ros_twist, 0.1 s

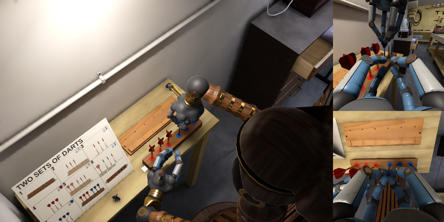R 516 -35 164, 14 5 -99, -72 -68 -14, 7, tips 0 -17 178, 17 0 177, 1 9 178, -11 -1 178. L 447 81 110, 41 -91 -2, -64 -30 71, 24, tips 0 22 179, 21 0 179, 0 -22 179, -21 0 179. Base. Camera 46 575 1431, 37 -40 -84, -70 -71 3

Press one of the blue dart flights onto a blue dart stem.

right_twist: {linear: {x: 0.000, y: 0.000, z: 0.000}, angular: {x: 0.00, y: 0.00, z: 0.00}}
right_gripper: {position: 0.000}
right_thumb: {thumb_x: 0.000, thumb_y: 0.011, thumb_z: -0.005}
right_index: {index_x: -0.016, index_y: 0.000, index_z: -0.011}
right_middle: {middle_x: 0.000, middle_y: -0.010, middle_z: -0.005}
right_ring: {ring_x: 0.010, ring_y: 0.000, ring_z: -0.005}
left_twist: {linear: {x: 0.000, y: 0.000, z: 0.000}, angular: {x: 0.00, y: 0.00, z: 0.00}}
left_gripper: {position: 0.024}
left_thumb: {thumb_x: 0.000, thumb_y: 0.000, thumb_z: 0.000}
left_index: {index_x: 0.000, index_y: 0.000, index_z: 0.000}
left_middle: {middle_x: 0.000, middle_y: 0.000, middle_z: 0.000}
left_ring: {ring_x: 0.000, ring_y: 0.000, ring_z: 0.000}
cmd_vel: {linear: {x: 0.000, y: 0.000}, angular: {z: 0.00}}
